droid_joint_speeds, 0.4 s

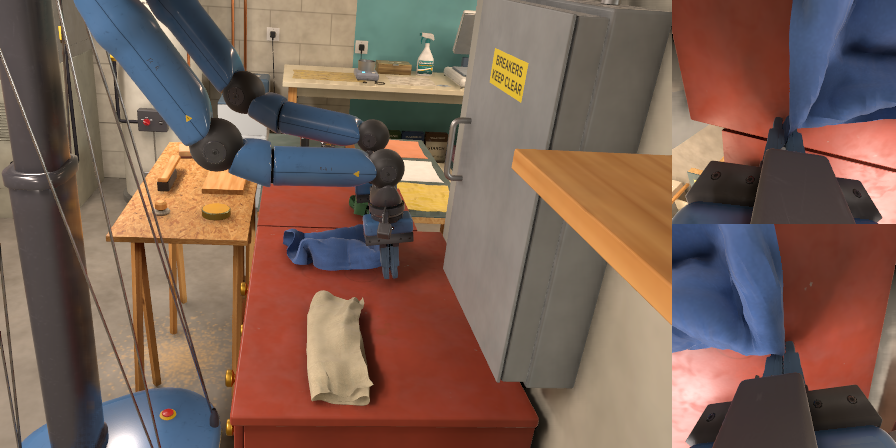R joints -3 28 62 -1 -82 -87, 631 -189 946, 14 0 -99, 99 -1 14, 6. L joints -19 35 50 -3 -78 -71, 633 35 948, 14 0 -99, -99 1 -14, 6. Torso joints 844. Base. Camera 418 -1292 1530, 8 91 -40, 100 -6 6

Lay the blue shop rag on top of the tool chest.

[0.00, 0.00, -0.01, 0.00, 0.01, 0.00, 0.88, 0.00, 0.01, -0.03, 0.00, 0.02, 0.00, 0.88, 0.000, 0.000, 0.000, 0.000]
